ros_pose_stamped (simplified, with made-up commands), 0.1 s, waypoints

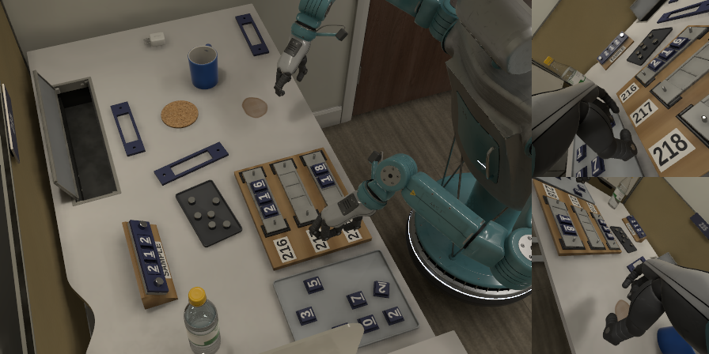R 597 -260 93, 0 0 -100, 87 50 0, 35, tips 15 12 111, 15 82 112, 6 44 74. L 658 180 69, 0 0 -100, -100 1 0, 22, tips 17 -21 106, 17 -73 108, 6 -43 74. Base. Camera 1051 833 1228, -21 -58 -79, -94 33 0
right_pose: {position: {x: 0.5970, y: -0.2596, z: 0.0926}, orientation: {x: 0.499, y: 0.866, z: -0.001, w: 0.001}}
right_gripper: {position: 0.0355}
right_thumb: {thumb_x: 0.0152, thumb_y: 0.0121, thumb_z: 0.1114}
right_index: {index_x: 0.0154, index_y: 0.0816, index_z: 0.1123}
right_middle: {middle_x: 0.0063, middle_y: 0.0437, middle_z: 0.0740}
left_pose: {position: {x: 0.6582, y: 0.1796, z: 0.0689}, orientation: {x: 0.704, y: -0.710, z: 0.001, w: 0.001}}
left_gripper: {position: 0.0216}
left_thumb: {thumb_x: 0.0167, thumb_y: -0.0215, thumb_z: 0.1063}
left_index: {index_x: 0.0169, index_y: -0.0728, index_z: 0.1075}
left_middle: {middle_x: 0.0064, middle_y: -0.0434, middle_z: 0.0740}
base: {forward: 0.0000, left: 0.0000, turn_left: 0.000}

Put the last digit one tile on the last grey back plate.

right_pose: {position: {x: 0.5973, y: -0.2595, z: 0.0932}, orientation: {x: 0.500, y: 0.866, z: -0.001, w: 0.001}}
right_gripper: {position: 0.0348}
right_thumb: {thumb_x: 0.0150, thumb_y: 0.0124, thumb_z: 0.1117}
right_index: {index_x: 0.0154, index_y: 0.0818, index_z: 0.1127}
right_middle: {middle_x: 0.0063, middle_y: 0.0430, middle_z: 0.0732}
left_pose: {position: {x: 0.6928, y: 0.2895, z: 0.0683}, orientation: {x: 0.708, y: -0.707, z: -0.002, w: -0.001}}
left_gripper: {position: 0.0215}
left_thumb: {thumb_x: 0.0168, thumb_y: -0.0216, thumb_z: 0.1063}
left_index: {index_x: 0.0162, index_y: -0.0736, index_z: 0.1076}
left_middle: {middle_x: 0.0064, middle_y: -0.0431, middle_z: 0.0733}
base: {forward: 0.0000, left: 0.0001, turn_left: 0.000}
